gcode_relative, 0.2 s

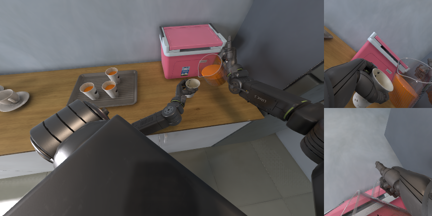R 669 140 254, 13 99 -8, 84 -7 54, 0, tips 54 81 66, 18 33 50, 4 34 46, -10 38 47, -25 42 52. L 510 154 143, 91 -42 -5, -42 -91 0, 52, tips 12 -8 104, 17 -72 105, 3 -72 105, -11 -70 102, -23 -70 92. Camera 111 43 540, 43 32 -84, 60 -80 0

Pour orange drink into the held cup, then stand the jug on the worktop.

T1 G91 G1 X-4.7 Y2.1 Z1.9 A-0.6 B-2.3 C-0.1 S0.0
T2 G91 G1 X0.0 Y0.0 Z0.0 A0.0 B0.0 C0.0 S37.1
